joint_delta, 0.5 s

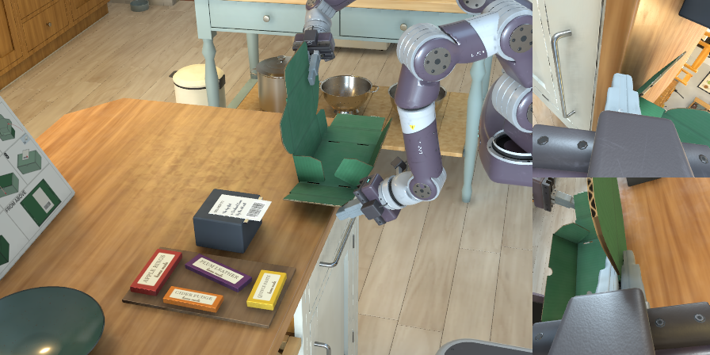R joints 7 59 2 64 -122 -81 60, 575 -61 188, -7 85 -52, 100 3 -9, 7. L joints 33 20 65 105 -41 -62 91, 407 259 26, 80 -17 -58, 59 3 81, 0. Torso joints 786. Base. Camera 65 1664 983, 30 -81 -51, -95 -32 -5

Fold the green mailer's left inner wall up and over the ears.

R499506500495498498501494 L092331416680999661658575 B500500500
